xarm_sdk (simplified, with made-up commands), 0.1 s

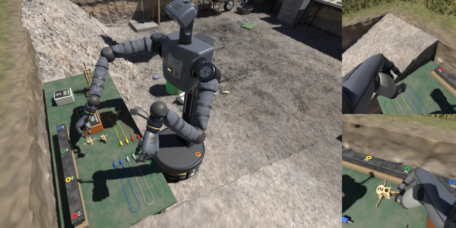R 712 -102 899, 10 49 -87, 98 -20 0, 0, tips 15 39 124, 16 54 125, 6 45 63, -10 42 56, -22 41 51. L 608 332 1127, 44 -26 -86, -46 -89 3, 8, tips 15 -30 124, 16 -63 125, 6 -44 74, -10 -40 66, -21 -39 60. Base. Camera 784 726 1831, -46 -51 -72, -77 64 4
right.set_servo_cartesian([711.9, -101.6, 898.6, 179.9, -29.8, 78.6])
right.set_gripper_position(0)
right.move_thumb(15.0, 39.0, 124.0)
right.move_index(16.3, 53.5, 125.4)
right.move_middle(6.5, 45.1, 62.9)
right.move_ring(-10.3, 41.9, 56.3)
right.move_little(-21.8, 41.4, 51.3)
left.set_servo_cartesian([607.9, 331.9, 1126.7, 178.1, -30.6, -26.7])
left.set_gripper_position(73)
left.move_thumb(15.1, -30.3, 123.9)
left.move_index(15.5, -63.2, 125.3)
left.move_middle(6.5, -43.8, 74.3)
left.move_ring(-10.0, -40.5, 66.0)
left.move_little(-21.2, -38.9, 59.5)
base.move(0.0, 0.0, 0.0)

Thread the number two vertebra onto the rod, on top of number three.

right.set_servo_cartesian([701.1, -125.2, 923.4, 180.0, -29.8, 73.6])
right.move_thumb(18.0, 52.0, 119.0)
right.move_index(18.4, 40.3, 120.2)
right.move_middle(6.5, 45.0, 62.7)
right.move_ring(-10.5, 42.1, 56.0)
right.move_little(-21.1, 40.5, 51.9)
left.set_servo_cartesian([607.5, 330.9, 1127.4, 178.2, -30.6, -26.8])
left.set_gripper_position(72)
left.move_thumb(15.3, -30.6, 123.9)
left.move_index(15.1, -62.6, 125.5)
left.move_middle(6.4, -43.9, 74.4)
left.move_ring(-10.0, -40.6, 66.2)
left.move_little(-20.9, -38.8, 59.4)
